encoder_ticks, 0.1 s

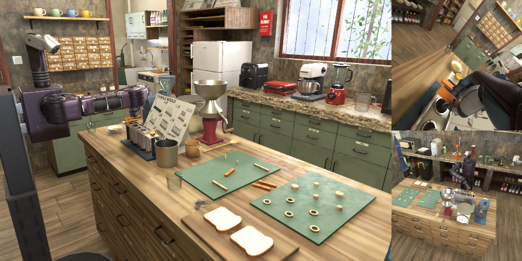R joints 93 10 -94 75 113 -55 -34, 504 130 1089, 0 0 -100, -3 100 0, 10, tips 13 26 104, 20 49 105, 5 49 106, -8 36 47, -18 35 42. Torso joints 751. Base. Camera -87 -1324 1537, 54 77 -33, 82 -58 -1
3107,2164,980,2897,3339,1418,1660,10,13,26,104,20,49,105,5,49,106,-8,36,47,-18,35,42,751,0,0,2048

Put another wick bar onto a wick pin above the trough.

3103,2160,980,2893,3339,1415,1650,0,14,38,101,19,43,104,5,43,103,-8,35,48,-18,35,42,751,0,0,2048
